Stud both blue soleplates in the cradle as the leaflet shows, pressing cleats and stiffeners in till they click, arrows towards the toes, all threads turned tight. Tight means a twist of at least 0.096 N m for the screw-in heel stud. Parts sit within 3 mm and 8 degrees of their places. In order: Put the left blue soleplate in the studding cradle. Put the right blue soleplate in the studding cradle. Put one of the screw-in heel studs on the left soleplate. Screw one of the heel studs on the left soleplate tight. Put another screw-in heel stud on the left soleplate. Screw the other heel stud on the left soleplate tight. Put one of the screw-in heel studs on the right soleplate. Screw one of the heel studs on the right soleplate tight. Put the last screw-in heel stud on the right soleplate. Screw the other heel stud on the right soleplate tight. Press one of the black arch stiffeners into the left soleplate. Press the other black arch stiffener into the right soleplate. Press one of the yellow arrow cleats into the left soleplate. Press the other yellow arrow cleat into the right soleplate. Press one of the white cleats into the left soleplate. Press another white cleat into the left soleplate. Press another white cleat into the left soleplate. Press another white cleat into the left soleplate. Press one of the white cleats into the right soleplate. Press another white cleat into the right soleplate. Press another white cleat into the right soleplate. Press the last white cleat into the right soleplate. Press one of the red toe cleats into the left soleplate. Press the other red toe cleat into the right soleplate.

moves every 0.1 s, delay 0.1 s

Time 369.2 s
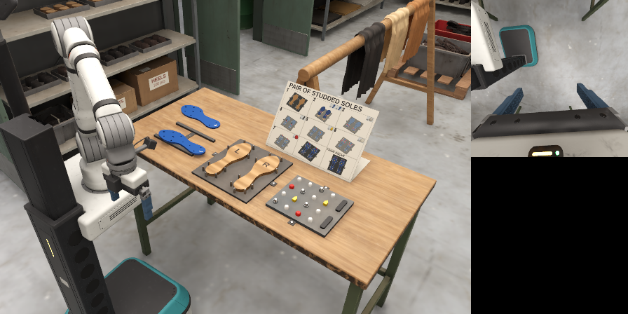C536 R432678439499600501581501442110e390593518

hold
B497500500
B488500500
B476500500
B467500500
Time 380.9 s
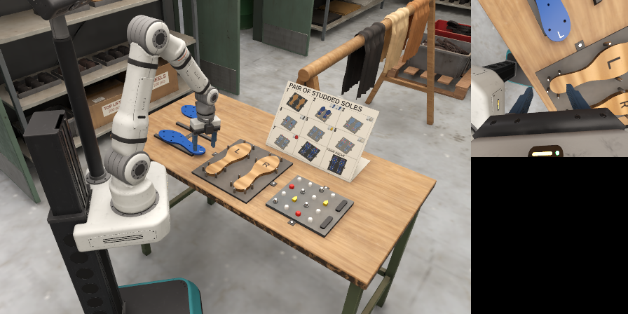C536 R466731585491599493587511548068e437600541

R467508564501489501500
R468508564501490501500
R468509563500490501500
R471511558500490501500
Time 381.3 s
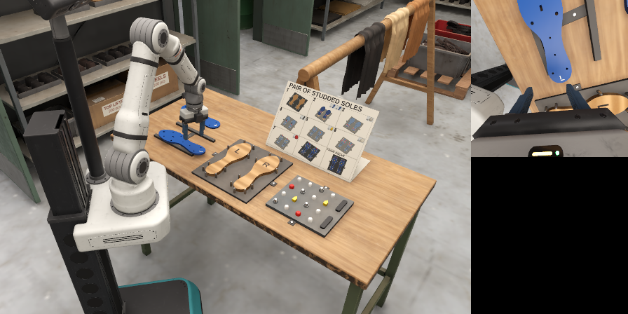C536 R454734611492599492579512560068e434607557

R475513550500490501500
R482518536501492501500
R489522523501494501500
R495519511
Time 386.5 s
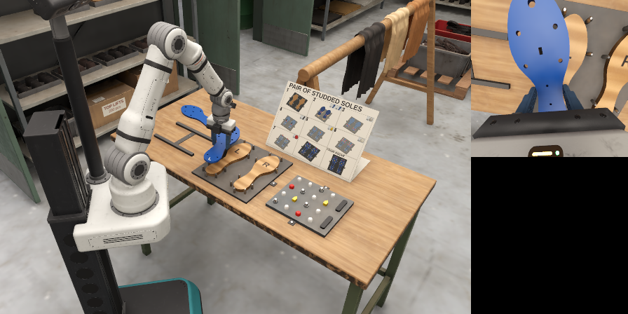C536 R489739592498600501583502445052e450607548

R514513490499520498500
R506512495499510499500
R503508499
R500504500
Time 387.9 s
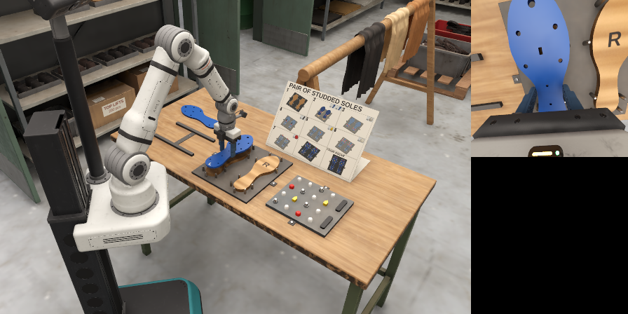C536 R492744589500600500572500430052e454610549

R497508498
R498507499
R499506499
R499507499
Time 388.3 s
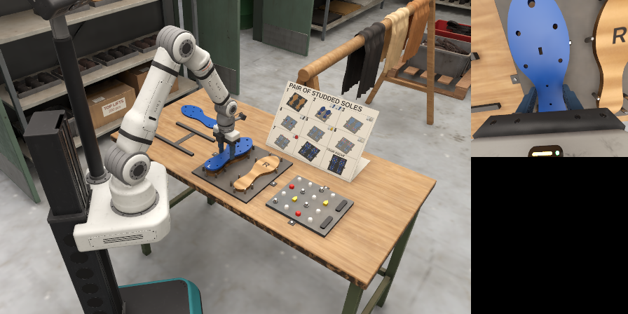C536 R491747588500600500571500430052e455611551

R500507500
R500507500
R500506501
R500506500
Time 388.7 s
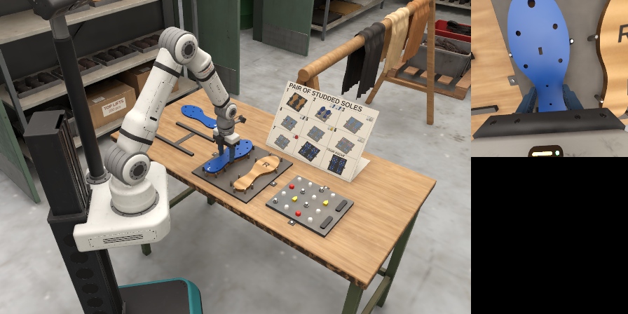C536 R491750588500600500571500430052e456613552

hold
hold
hold
R500501500501500500514
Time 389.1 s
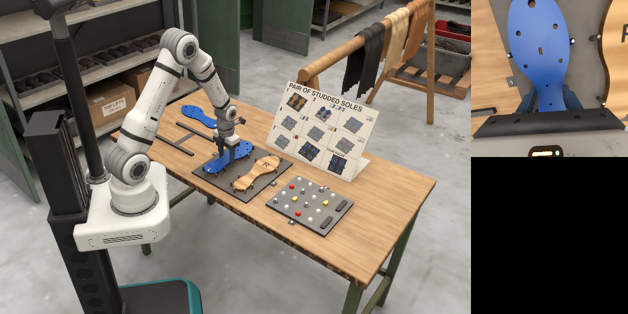C536 R491751588500600500571500430052e457613553

hold
hold
hold
R499495500
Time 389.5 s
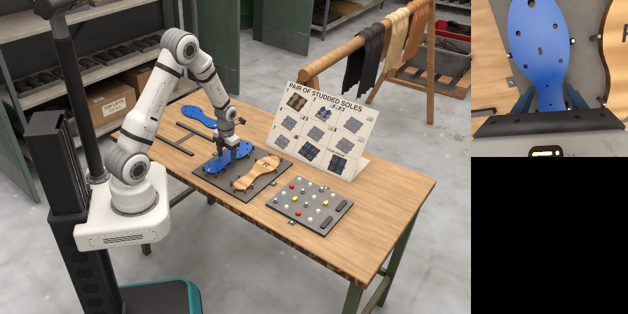C536 R491752588500600500571500430066e457613553

R499487500
R498478505500497500500
R495471513500490500500
R491473529500483500503
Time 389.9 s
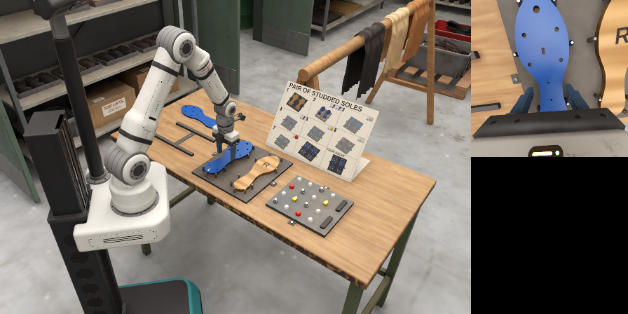C536 R491746590500600500573500432066e454611551

R485481546500477500500
R481491559499473500500
R478497564499472500500
R478499565500472500500
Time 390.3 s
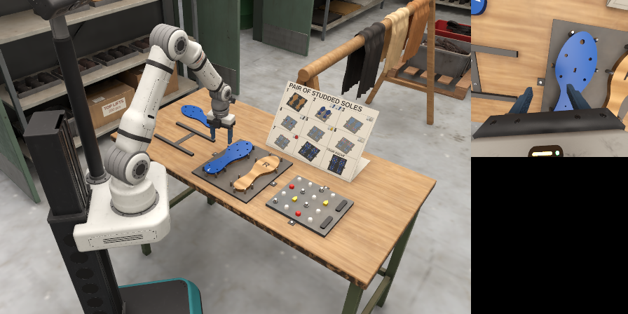C536 R484739612500600499593500463069e448613559

R478500565501472500500
R478500565501472500500
R478500565501472500500
R478499565500472500500
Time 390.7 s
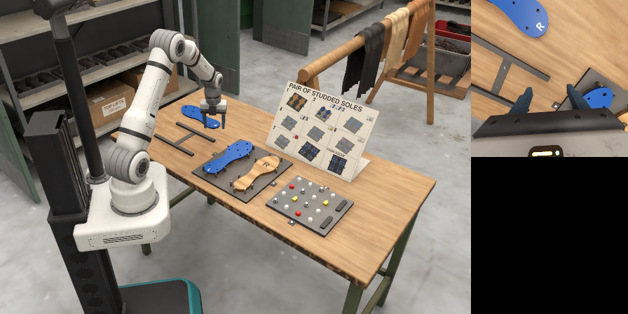C536 R477739635500600500600500497069e445619569

R479499565500472500500
R479500565501472500500
R478500565501473500500
R479501561501473500500
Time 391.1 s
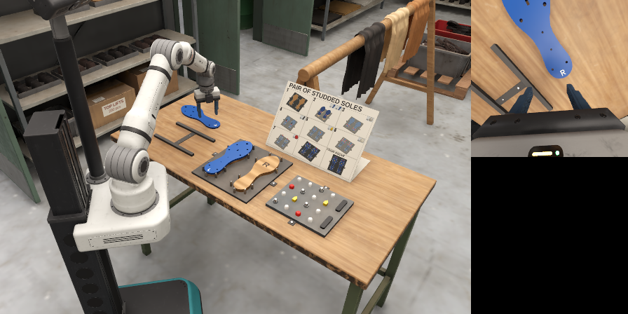C536 R467739664500600499592500540069e440637586

R481504556501472500500
R486510544501475500500
R491517530501481500500
R495519516501489500500
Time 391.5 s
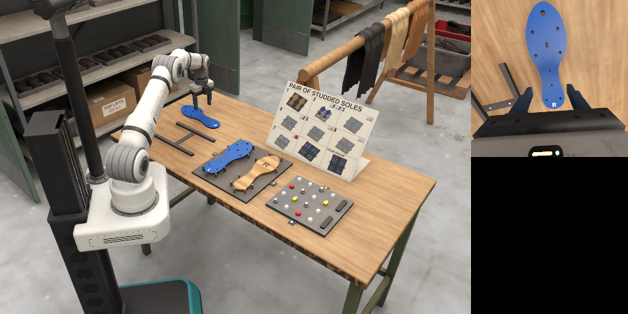C536 R462741682500600500575500566069e438651596

R498515506501495500500
R500508502
R501503500500500500500
hold
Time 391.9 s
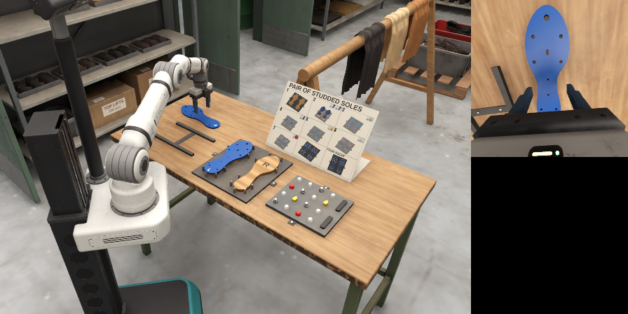C536 R461747685500600500570500571069e438659599

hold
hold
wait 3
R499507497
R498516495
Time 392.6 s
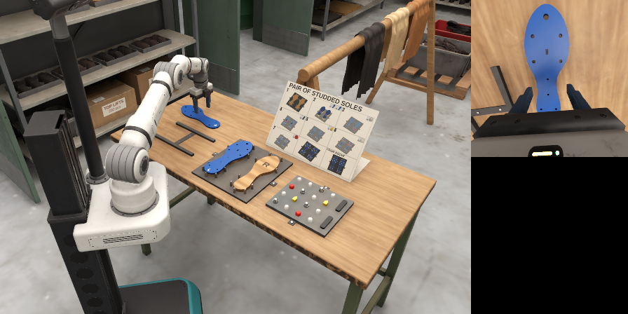C536 R461747684500600500570500571069e438659599

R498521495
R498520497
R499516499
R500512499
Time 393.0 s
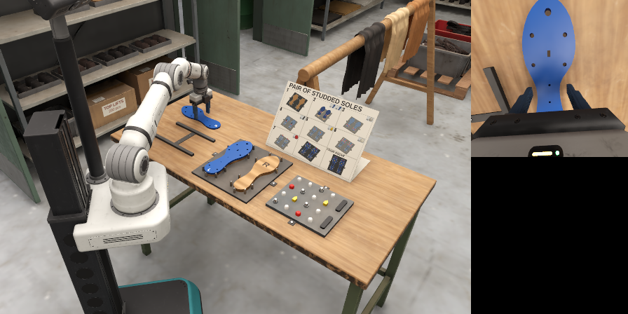C536 R460755683500600500570500571069e438661599

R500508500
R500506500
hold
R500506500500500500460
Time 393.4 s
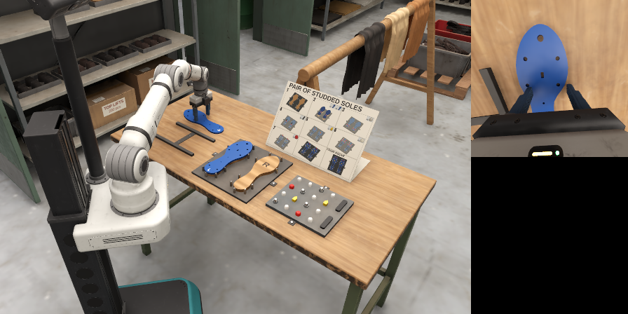C536 R460756683500600500570500571069e438662600

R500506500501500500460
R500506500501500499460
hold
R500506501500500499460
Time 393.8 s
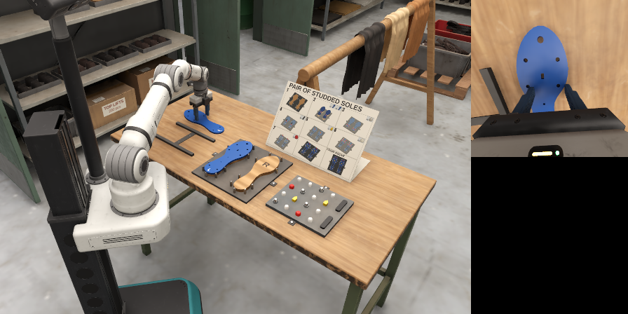C536 R460756682500600500570500571056e438662600

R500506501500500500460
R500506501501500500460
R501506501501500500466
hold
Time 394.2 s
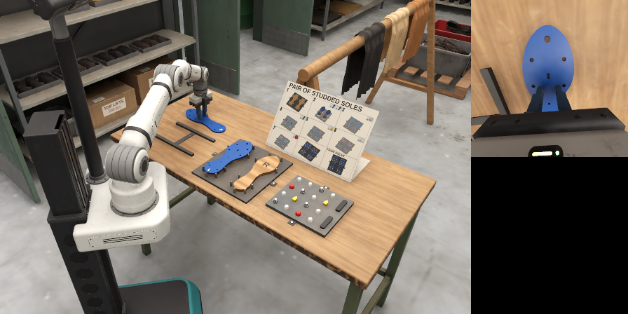C536 R460756683500600500570500571020e438662600

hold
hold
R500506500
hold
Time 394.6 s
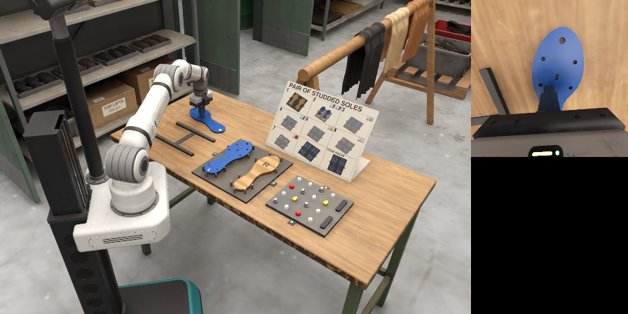C536 R461756683500600500570500571000e438662600

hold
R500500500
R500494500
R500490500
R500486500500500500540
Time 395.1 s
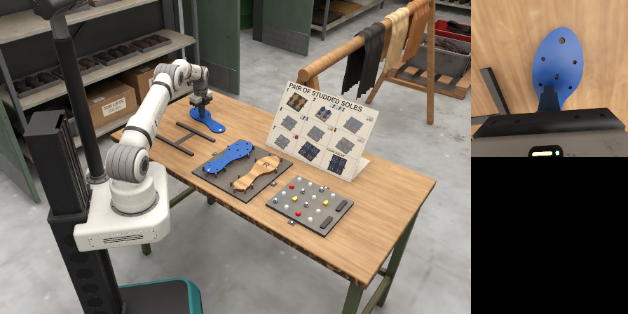C536 R461755683500600500570500571000e438660599

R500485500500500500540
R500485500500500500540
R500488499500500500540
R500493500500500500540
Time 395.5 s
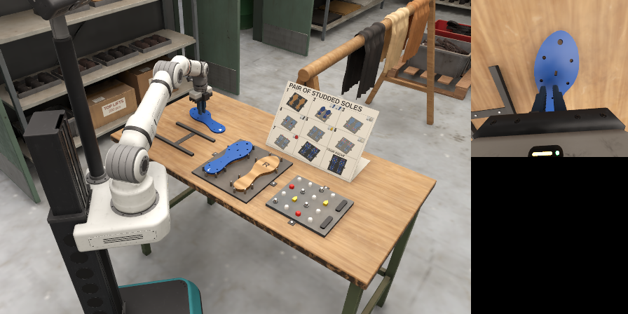C536 R461749682500600500570500571022e437657598

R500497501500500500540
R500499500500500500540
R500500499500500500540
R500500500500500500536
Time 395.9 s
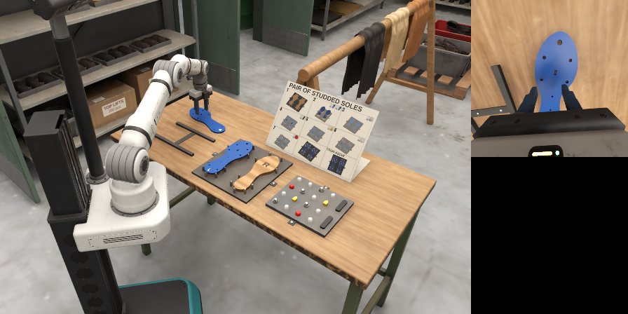C536 R461748683500600500570500571058e437657598

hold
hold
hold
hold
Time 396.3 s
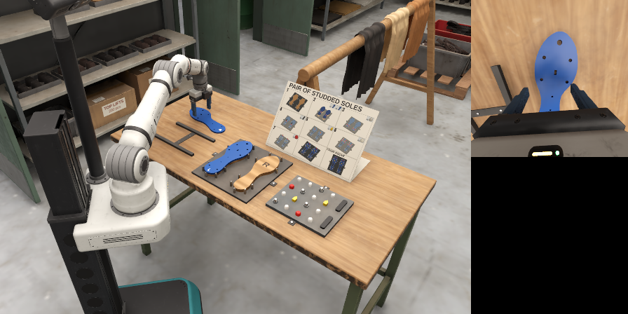C536 R461748683500600500570500571085e437657598

hold
R506502494500502500500
R512505487500505500500
R518508482500506500500
R519509481500506500500
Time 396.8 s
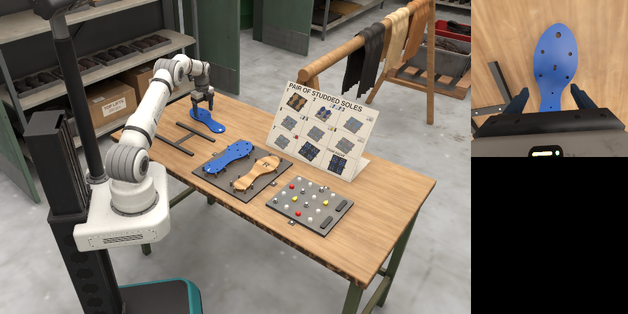C536 R464750679500600500573500568085e439656597

R515507485500506500500
R510504490500506500500
R504502496
hold
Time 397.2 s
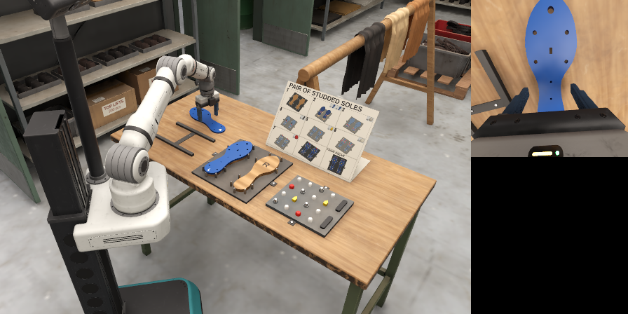C536 R469752674500600500578500562085e442652595

hold
hold
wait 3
R500505500
R500509500
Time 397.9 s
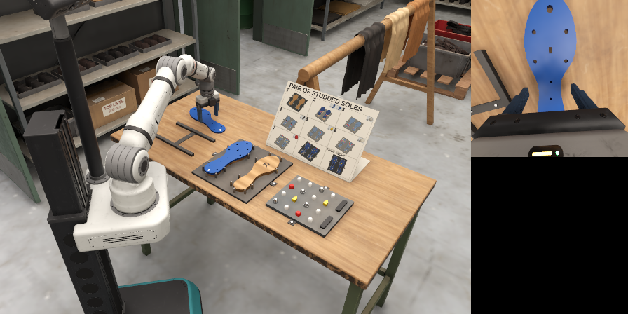C536 R469753674500600500578500562085e442652595

R500512500
R500510500
R500508499
R500505500
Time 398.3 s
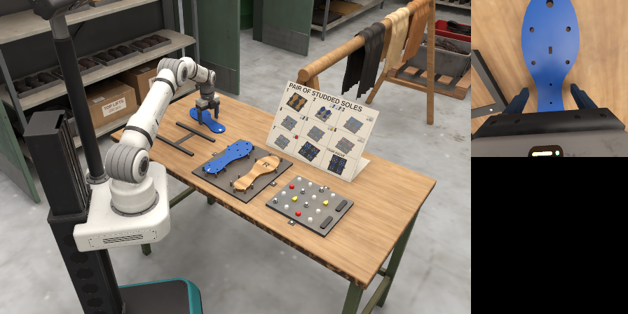C536 R469757674500600500578500562085e442655596

R500503500
hold
hold
R500500499500500500460
R500500500500500500460
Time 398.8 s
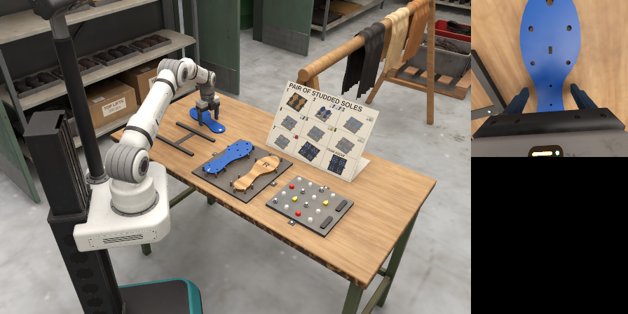C536 R469758674500600500578500562085e442655596

R500499500500500500460
R500499500500500500460
R500500500500500500460
R500500500500500500460
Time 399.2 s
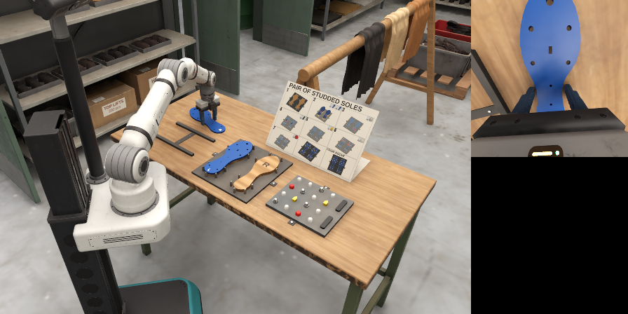C536 R469758674500600500578500562053e443655596

R500500500500500500490
R500500500500500500490
R500500500500500500490
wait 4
R500493500
R500484499
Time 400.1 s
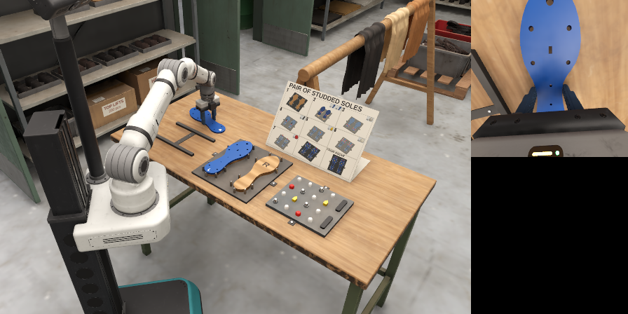C536 R469758674500600500578500562052e443655596

R500472498
R502465494500501500500
R509465481500505500500
R517470466500510500500
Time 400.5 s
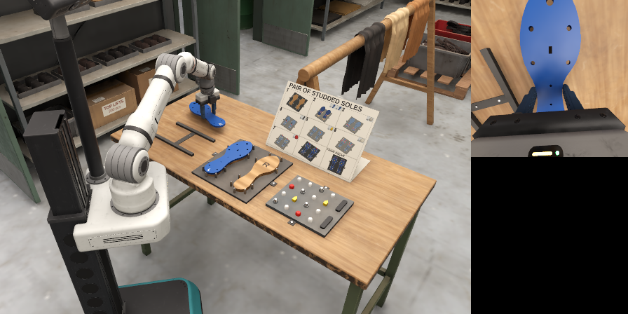C536 R470747673500600500579500561052e442649593

R524481451500515500500
R527491442500519500500
R529498437500521500500
R530498437500521500500
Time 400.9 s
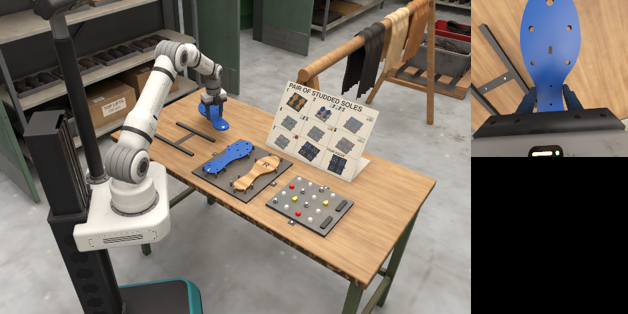C536 R479741653500600500591500542052e445633582

R530498437499520501500
R530498438499520501500
R530499437499520500500
R530498437500520500500
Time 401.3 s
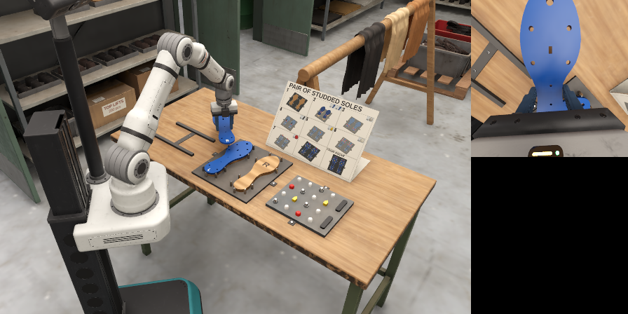C536 R490740627499600500599500515052e451622569

R530498437500520500500
R530498438500521500500
R530499438499521500500
R529498438499520500500
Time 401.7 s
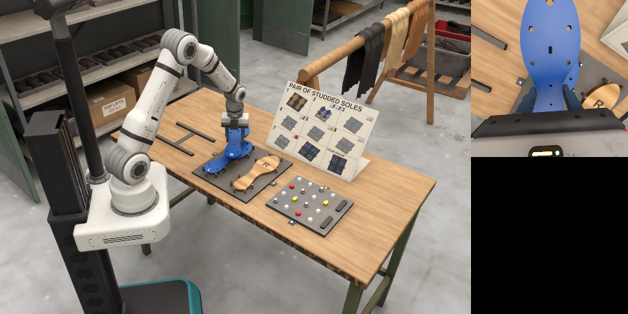C536 R503740599499600501598501483052e458614552

R530498439499520499500
R528498441500520499500
R525500448500521500500
R521503456500520500500
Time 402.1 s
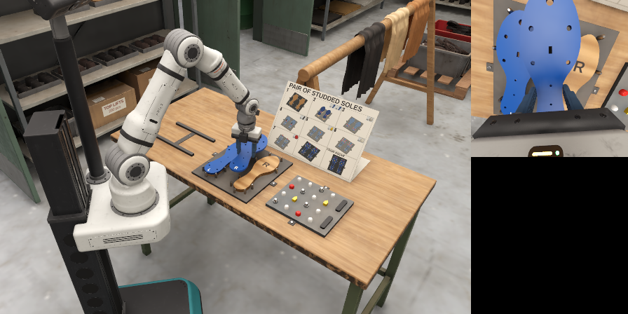C536 R514739575500600501590501455052e462610540

R517509467499516500500
R511513478499511500500
R506513489
R502510496
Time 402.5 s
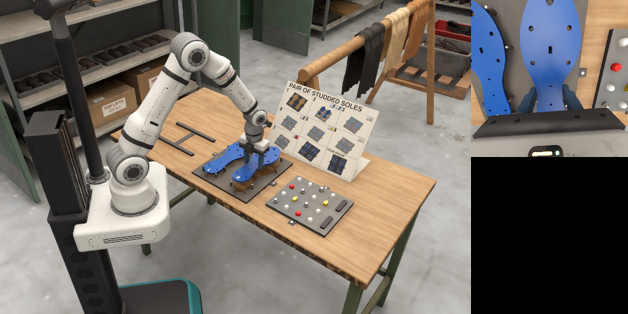C536 R519744565499600500581500441052e467612537

R500505500500500499500
hold
hold
hold
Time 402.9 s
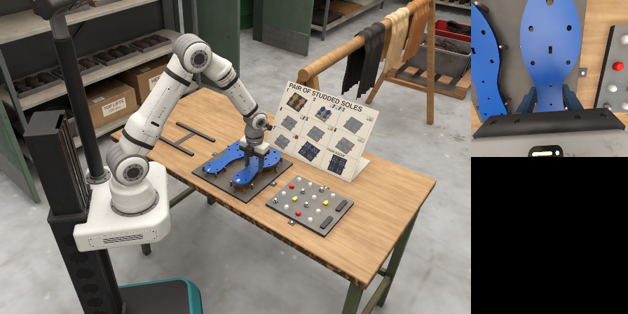C536 R519745565500600500581500441052e468613537

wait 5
R500503500
R500507500
R500509500
R500508500
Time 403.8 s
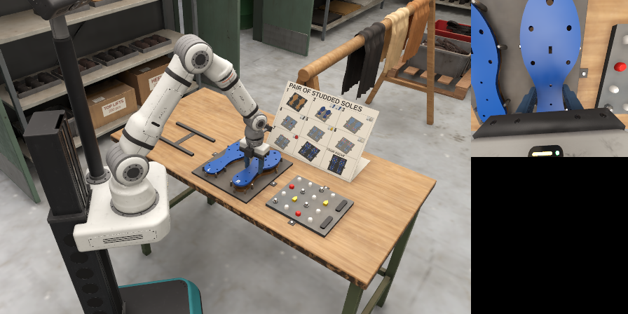C536 R519748565500600500581500441052e469614538

R500507500
R499507500
R500507500
R500506500
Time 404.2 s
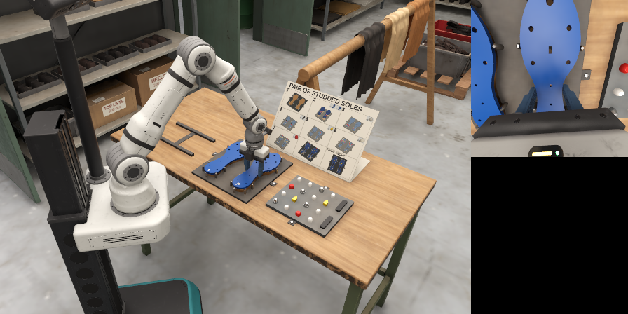C536 R518751565500600500581500441052e471616539

hold
hold
R500501500500500500514
hold
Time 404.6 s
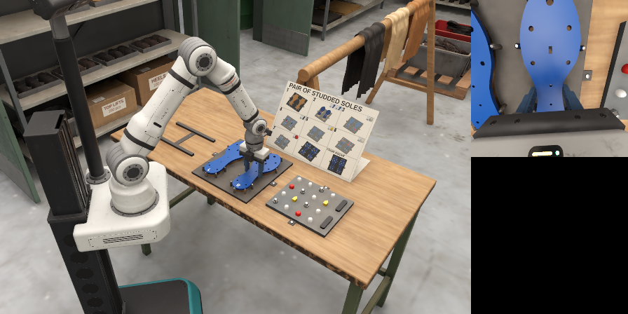C536 R519752565500600500581500441053e471616539

hold
hold
R499498500
R500492499
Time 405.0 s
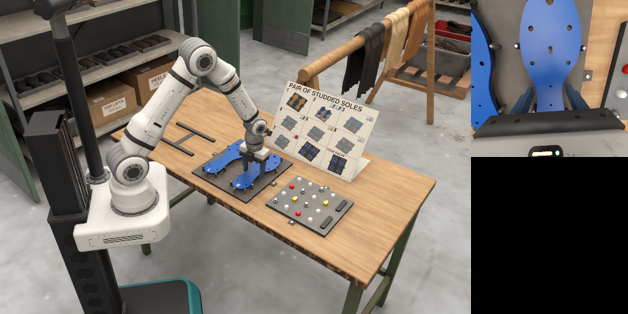C536 R519752565500600500581500441066e471616539

R501485498500499500462
R505477490500492500500
R509475481500484500500
R516480466500475500500
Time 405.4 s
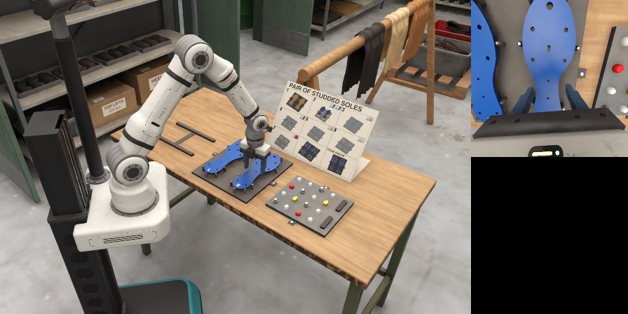C536 R520745563500600500585500447060e469614537

R522489454500469500500
R527496446500466500500
R527499445499466500500
R525501449499466499500
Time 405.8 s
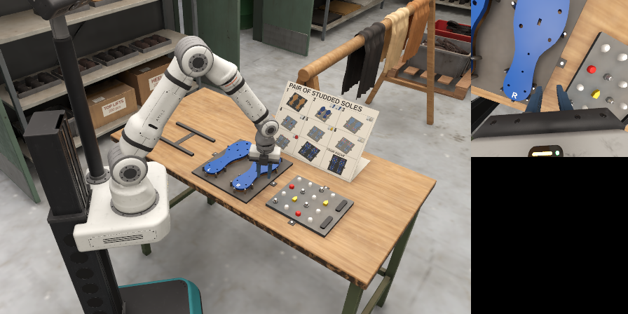C536 R529741544500600501599500486028e470611527

R521503456499466499500
R517508466499472499500
R512512476499480500500
R506512488499490500500
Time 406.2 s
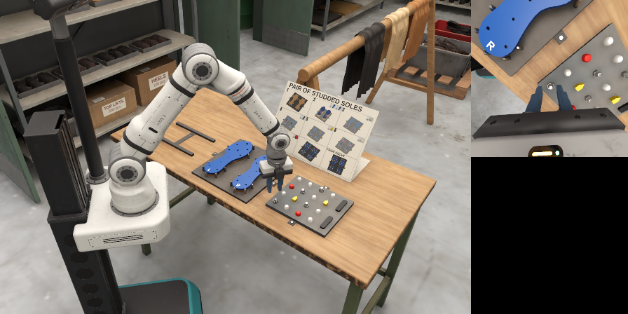C536 R537744527500600500595500530028e476614517

R503509496
R500504500
hold
hold
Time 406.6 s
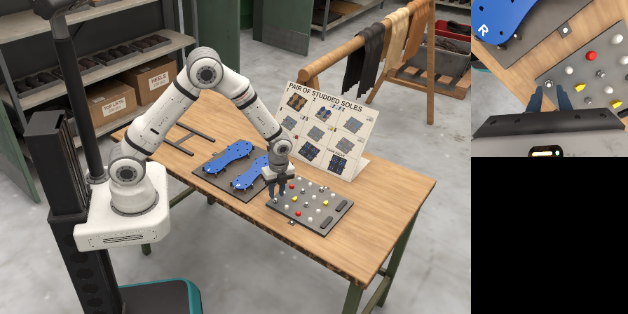C536 R537746526500600500594500533028e478615517

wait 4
R499507500
R499514501
R499517501
R500514502
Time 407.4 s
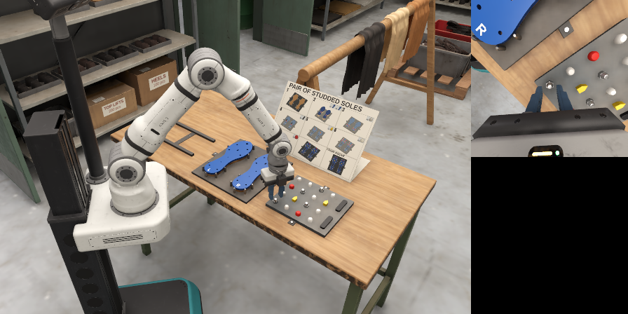C536 R537750526500600500594500533028e480618518

R500511501
R500508500
hold
hold
